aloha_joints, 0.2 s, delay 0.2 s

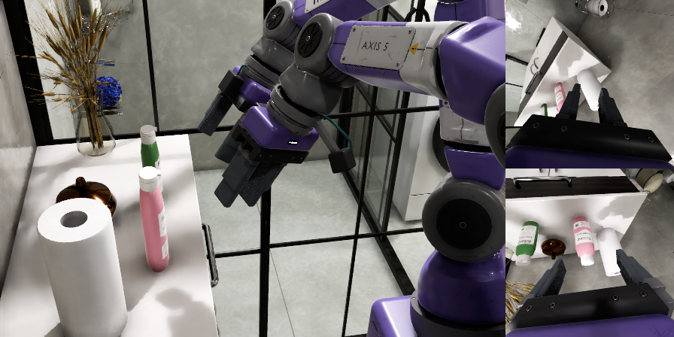R joints 37 -3 -16 114 33 45 -88, 347 -458 254, 59 16 -79, -19 98 6, 94. L joints -63 37 4 90 -42 64 22, 344 -212 320, 50 -2 -86, 76 48 43, 35. Torso joints 368. Camera 431 416 791, -14 -82 -56, -99 16 0
[-1.094, 0.648, 0.066, 1.563, -0.739, 1.123, 0.377, 0.38, 0.649, -0.048, -0.273, 1.983, 0.580, 0.783, -1.539, 1.00, 0.368]

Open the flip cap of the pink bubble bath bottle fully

[-1.116, 0.743, 0.068, 1.566, -0.907, 0.969, 0.264, 0.38, 0.707, 0.085, -0.341, 2.032, 0.994, 0.814, -2.038, 1.00, 0.368]
